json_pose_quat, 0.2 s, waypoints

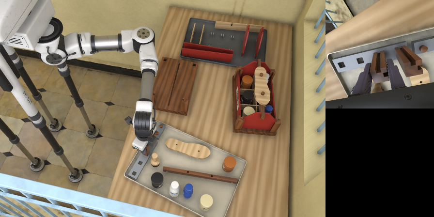R 664 -220 75, 0 0 -100, 27 96 0, 29. Base. Camera 857 -741 1279, -12 51 -85, 98 22 0
{"arm": {"position": [0.664, -0.220, 0.075], "rotation": [0.002, -0.135, -0.991, 0.001], "gripper": 0.029}, "base": [0.000, 0.000, 0.000]}

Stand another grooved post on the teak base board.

{"arm": {"position": [0.664, -0.220, 0.076], "gripper": 0.000}}
